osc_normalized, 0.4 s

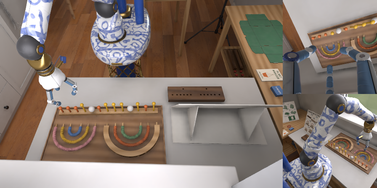R 503 -138 230, -3 -1 -100, 68 73 -3, 69, tips 0 -49 147, 34 19 147, -34 19 147. Base. Camera 939 229 836, -59 -6 -81, -4 100 -4

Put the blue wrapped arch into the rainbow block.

[0.273, -0.016, -0.281, -0.007, 0.014, -0.452, 0.55, 0.000, 0.098, -0.001, -0.081, -0.045, -0.001, 0.081, -0.045, -0.001, 0.000, 0.000, 0.000]
